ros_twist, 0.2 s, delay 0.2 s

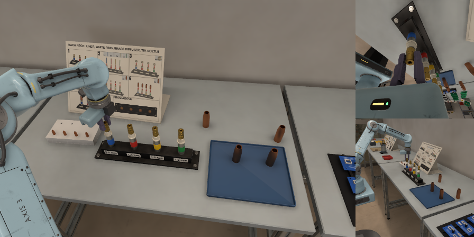R 601 113 148, 0 0 -100, 92 -40 0, 17. Base. Camera 48 -173 717, 71 6 -70, 6 -100 -3

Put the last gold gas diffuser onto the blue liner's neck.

twist: {linear: {x: -0.017, y: -0.009, z: 0.002}, angular: {x: 0.02, y: -0.03, z: -2.16}}
gripper: {position: 0.000}
cmd_vel: {linear: {x: 0.000, y: 0.000}, angular: {z: 0.00}}
